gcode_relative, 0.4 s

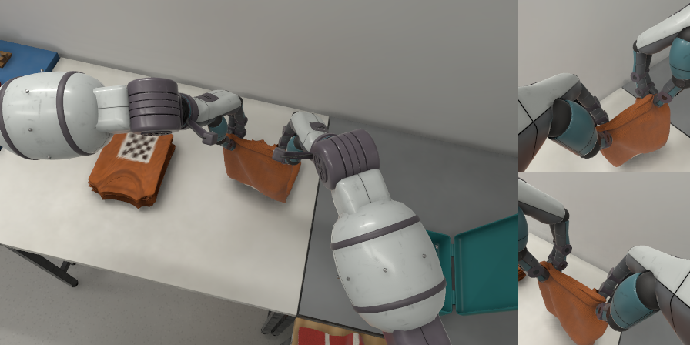R 760 -405 264, 2 24 -97, 100 5 3, 0, tips 22 51 151, 30 72 154, 6 69 153. L 772 -284 268, -4 -25 -97, -94 34 -5, 0, tips 22 -49 152, 30 -70 155, 6 -70 154. Base. Camera 311 -360 986, 48 1 -88, 15 -99 7

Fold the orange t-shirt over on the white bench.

T1 G91 G1 X-42.2 Y11.3 Z-30.2 A0.4 B-1.5 C-7.5 S0.0
T1 M100 (thumb) 1.4 11.2 -3.8
T1 M100 (index) 0.0 -7.5 -2.4
T1 M100 (middle) -0.1 -3.7 -0.2
T2 G91 G1 X-27.4 Y9.6 Z-29.6 A-0.4 B-1.8 C-6.8 S0.6
T2 M100 (thumb) -0.2 -1.3 0.0
T2 M100 (index) 0.1 0.4 -0.8
